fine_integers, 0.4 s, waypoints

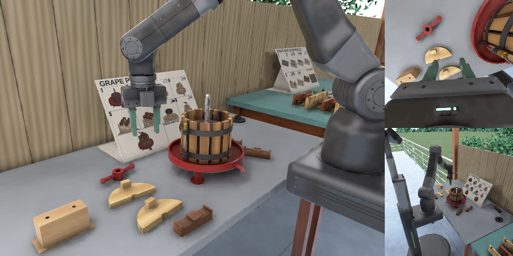R 491 325 175, -1 -1 -100, -37 -93 1, 50. Base. Camera -105 741 440, 67 -67 -34, -70 -71 2
49136,32461,17457,30788,-5829,-89,5042,0,0,0

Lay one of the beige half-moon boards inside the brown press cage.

49868,39333,6326,31387,-1587,-59,5042,0,9,1
